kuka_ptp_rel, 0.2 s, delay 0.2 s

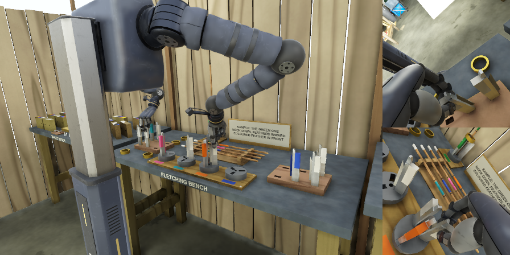R joints 64 50 -118 123 1 -47 80, 368 -117 890, 2 2 -100, 81 58 3, 7, tips 15 36 124, 23 58 125, 6 58 125, -10 43 56, -22 41 51. L joints 70 55 -109 80 102 -87 -155, 383 394 887, 0 0 -100, 100 7 0, 6, tips 15 -36 124, 24 -58 125, 8 -57 125, -10 -42 56, -22 -42 51. Torso joints 842. Base. Camera -421 -744 1221, 70 67 -24, 68 -73 -6

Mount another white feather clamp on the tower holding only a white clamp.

R: PTP_REL {A1 1.13, A2 0.78, A3 0.09, A4 1.63, A5 1.29, A6 -0.62, A7 -0.82}
R: GRIP(17.7)
R: SET_thumb({thumb_x 0.0, thumb_y -3.6, thumb_z 0.1})
R: SET_index({index_x 0.9, index_y 4.0, index_z 0.0})
R: SET_middle({middle_x 0.0, middle_y 4.0, middle_z 0.0})
R: SET_ring({ring_x 0.3, ring_y 0.6, ring_z 1.8})
R: SET_little({little_x 0.3, little_y -1.0, little_z 1.0})
L: PTP_REL {A1 2.58, A2 1.97, A3 0.33, A4 6.62, A5 -2.65, A6 -0.72, A7 6.70}
L: GRIP(0.0)
